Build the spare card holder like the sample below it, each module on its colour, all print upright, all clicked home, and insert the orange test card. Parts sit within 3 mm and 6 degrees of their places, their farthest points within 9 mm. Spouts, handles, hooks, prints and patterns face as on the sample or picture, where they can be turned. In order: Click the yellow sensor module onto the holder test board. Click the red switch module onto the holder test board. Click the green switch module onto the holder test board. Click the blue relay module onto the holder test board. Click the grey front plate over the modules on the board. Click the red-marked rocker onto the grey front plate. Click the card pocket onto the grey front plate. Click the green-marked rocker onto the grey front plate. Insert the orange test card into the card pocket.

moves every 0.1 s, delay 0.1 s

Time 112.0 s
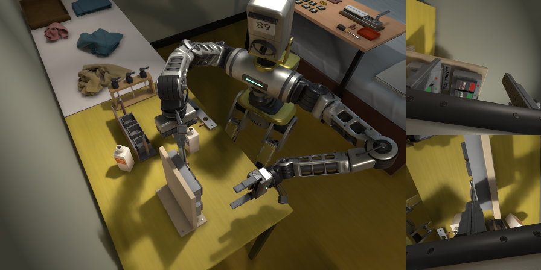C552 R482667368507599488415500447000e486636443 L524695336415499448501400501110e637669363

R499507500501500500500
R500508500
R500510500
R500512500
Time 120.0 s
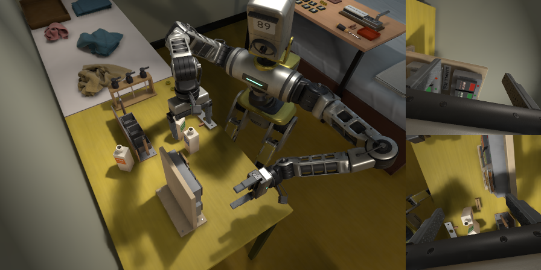C552 R492660380507599488415500447110e480626456 L524696336415499448501400501110e637669363

R500501500
hold
hold
hold
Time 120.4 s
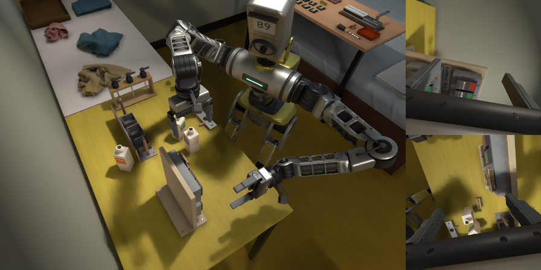C552 R492660380507599488415500447110e480626456 L524695336415499448501400501110e637669363

hold
hold
hold
hold
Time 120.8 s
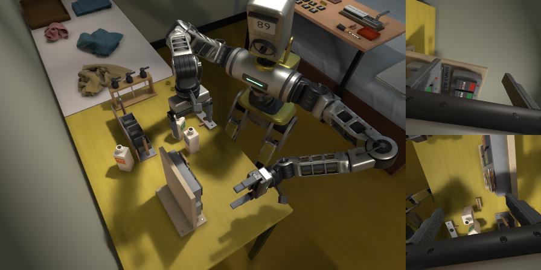C552 R492660380507599488415500447110e480626456 L524695336415499448501400501110e637669363

hold
hold
hold
hold
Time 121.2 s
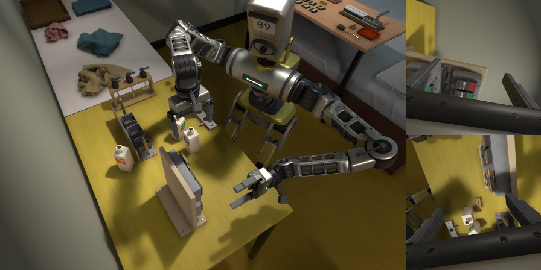C552 R492660380507599488415500447110e480626456 L524695336415499448501400501110e637669363

done
